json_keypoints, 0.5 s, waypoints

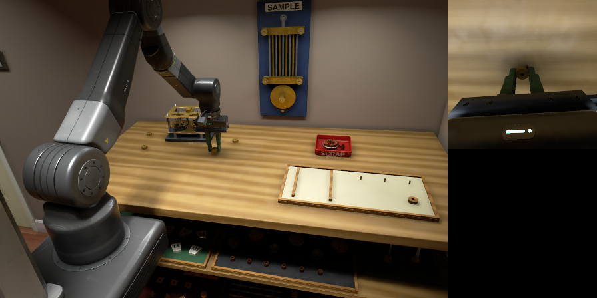R 631 -105 23, 0 0 -100, -8 100 0, 22. Base. Camera -381 -472 592, 84 27 -47, 27 -96 -8
{"arm": {"points": [631.5, -104.5, 143.4, 633.1, -125.9, 23.4, 629.8, -83.7, 23.3]}, "base": [0.0, 0.0, 0.000]}

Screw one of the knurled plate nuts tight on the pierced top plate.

{"arm": {"points": [637.8, -100.3, 208.8, 644.4, -108.1, 88.8, 631.5, -92.8, 88.8]}}
